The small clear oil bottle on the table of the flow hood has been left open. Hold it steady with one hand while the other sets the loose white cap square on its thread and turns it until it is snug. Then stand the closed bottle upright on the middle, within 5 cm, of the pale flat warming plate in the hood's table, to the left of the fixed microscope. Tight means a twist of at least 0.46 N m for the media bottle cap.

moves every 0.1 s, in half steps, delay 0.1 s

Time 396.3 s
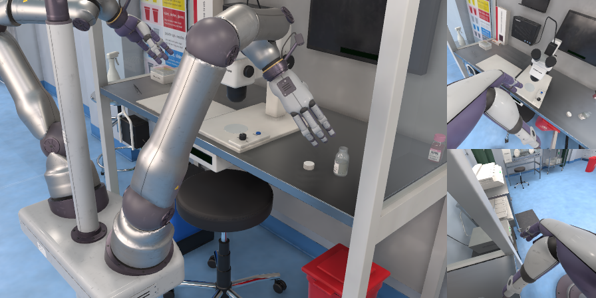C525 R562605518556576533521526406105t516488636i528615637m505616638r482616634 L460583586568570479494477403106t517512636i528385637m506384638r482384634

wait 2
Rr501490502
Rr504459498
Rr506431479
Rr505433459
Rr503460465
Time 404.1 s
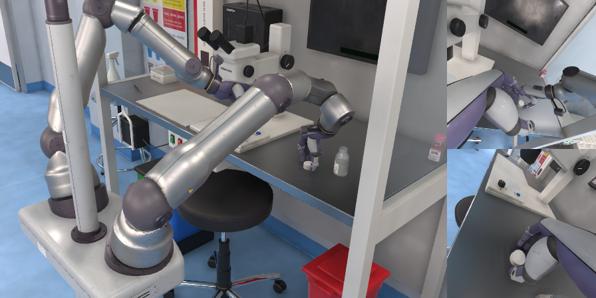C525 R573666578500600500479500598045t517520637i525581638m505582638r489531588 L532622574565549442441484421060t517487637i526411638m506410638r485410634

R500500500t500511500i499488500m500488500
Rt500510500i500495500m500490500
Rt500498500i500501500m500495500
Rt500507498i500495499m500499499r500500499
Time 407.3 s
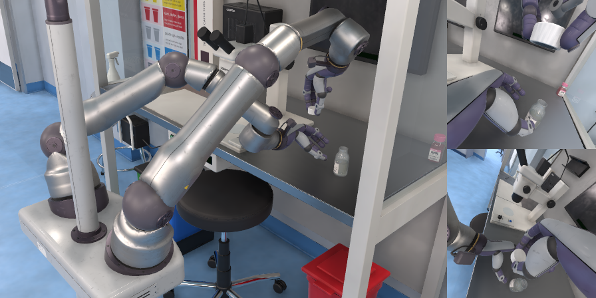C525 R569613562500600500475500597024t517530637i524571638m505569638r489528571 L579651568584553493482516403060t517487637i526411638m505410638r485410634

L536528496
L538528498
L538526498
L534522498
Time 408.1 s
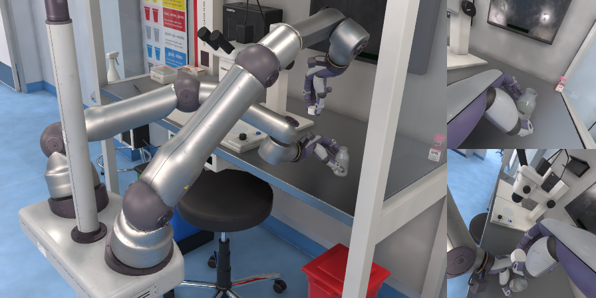C525 R569613562500600500475500597024t517530637i524571638m506569638r489528571 L593660567584553493482516403060t517487637i526411638m505410638r485410634

hold
hold
Lt500495500i499506500m500505500r501506500
Lt500489500i499511500m500511500r501511500
Lt500488500i499512500m500512500r501512500
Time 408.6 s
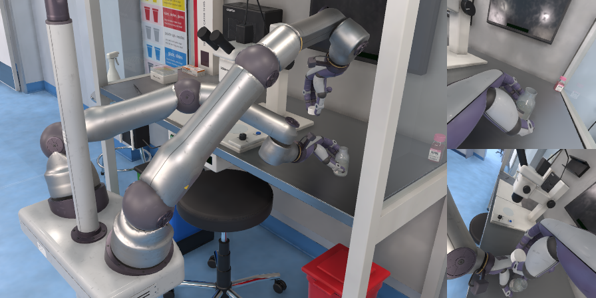C525 R569613562500600500475500597024t517530637i524571638m506569638r489528571 L593660567584553493482516403055t517484637i526414638m505413638r485413634

Lt500489500i499512500m500512500r501512500
Lt500490500i499505500m500510500r500506500
Lt501492498i500505498m500500499r500503500
Lt501481495i499510497m500502498
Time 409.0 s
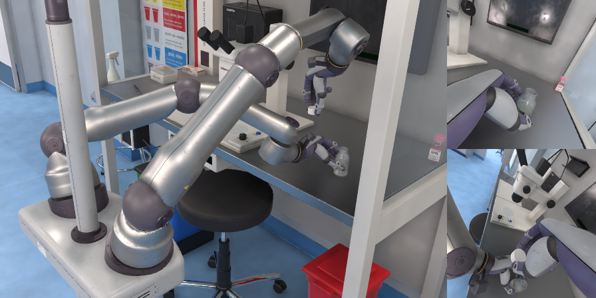C525 R569613562500600500475500597024t517530637i524571638m506569638r489528571 L593660567584553493482516403037t517477638i525423639m506424639r486426634

Lt502472491i499516495m500505497
L494492502t502474492m500507497
L484478505500502500500t503473492i498520495m500511497r500503500
R496504504500498500500 L465466510500506500500
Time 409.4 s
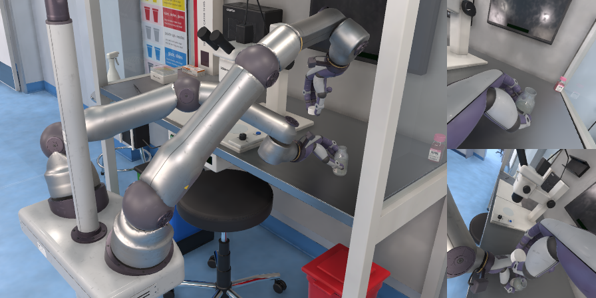C525 R569613562500600500475500597024t517530637i524571638m506569638r489528571 L592659567584553493482516403035t516474636i525422638m505422637r486426634

R489512509500494500500 L441466517500508500500
R481520517502488500500 L421476522500510500500m500510497
R475528523502484500500 L409492523500510500500
R467534526500480500500 L403502525498510502500
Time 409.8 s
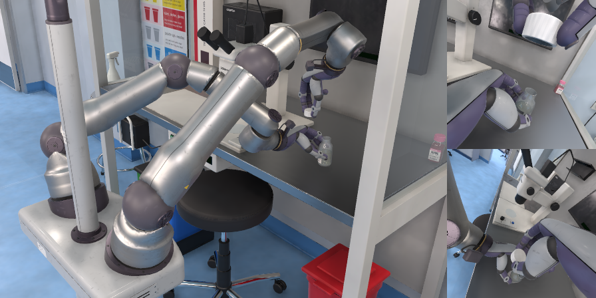C525 R566616564500600500469500595024t517530637i524571638m505569638r489528571 L578653571584553487475516404035t516474637i525423638m506423638r486429634

R464538528500478500500 L402504527498512502500
R462540530500478500500 L402506527500512500500
R462540530500478500500 L409508523500512500500
R462540530500478500500 L425514520498508500500
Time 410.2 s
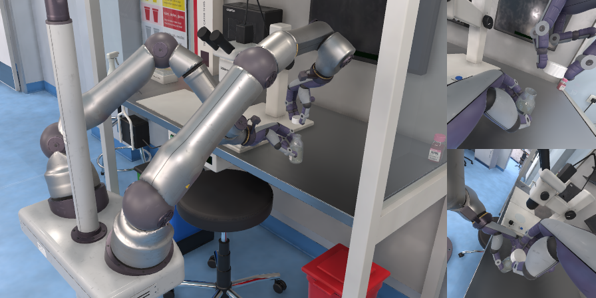C525 R558625571500600500454500589024t517530637i524571638m506569638r489528571 L557654576582553479467515407035t516474637i525423638m505423638r486429634

R462542530500478500500 L447526515498506500500
R464538528500480500500 L470532508
R469534526502482500500 L486530505
R477532521502486502500 L492522502
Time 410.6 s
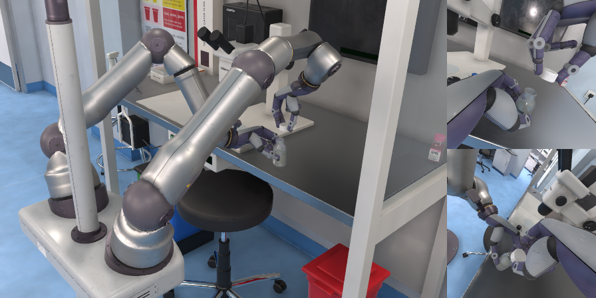C525 R550633577500600500440500580024t517530637i524571638m506569638r489528571 L547659579582552475463514408035t516474637i525423638m506423638r486429634

R489526511
R496518504500498500500 L498506500500500502500
hold
hold
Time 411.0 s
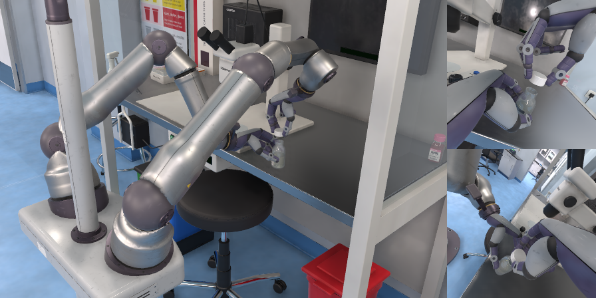C525 R548638579500600500436500577024t517530637i524571638m506569638r489528571 L546660579582552475463515408035t517474637i525423638m506423638r486429634

hold
R502510500
R502520498
R502522498
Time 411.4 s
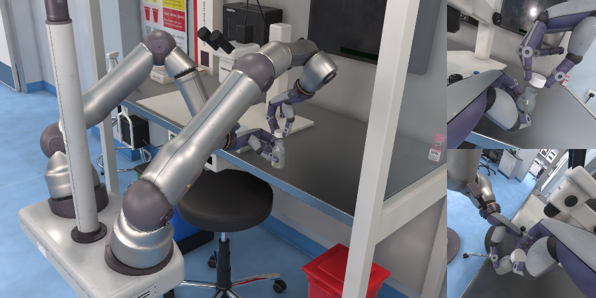C525 R548640579500600500436500577023t517530637i524571638m505569638r489528571 L546660579582552475463515408035t517474637i525423638m505423638r486429634

R502518500500498500500
R500514500500488500500
R500510500500478500500
R502508500500474500500
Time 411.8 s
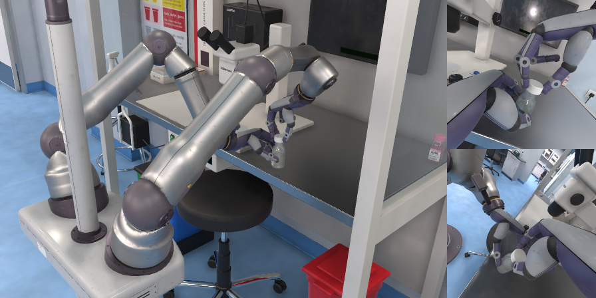C525 R548643579500600500432500573023t517530637i524571638m506569638r489528571 L546660579582552475463515408035t517474637i525423638m506423638r486429634

R502506500500472500500
R500506500500472500500
R500506500500474500500
R500506498498484500500
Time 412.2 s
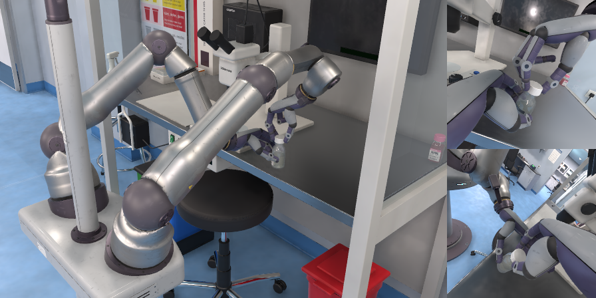C525 R548644579500600501418500558023t517530637i524571638m505569637r489528571 L546660579582552475463515408035t517474637i525423638m506423638r486429634

hold
hold
hold
R500498500
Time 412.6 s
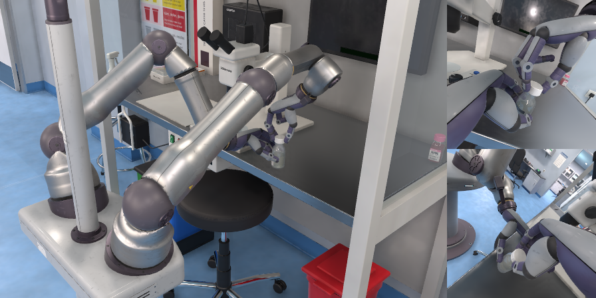C525 R548644579500600500416500554023t517530637i524571638m506569637r489528571 L546660579582552475463515408035t517474637i525423638m506424638r486429634

R500492502
R498488502500500500500
R498488502 Lt501473492
Rt501529490i499482494m500487494
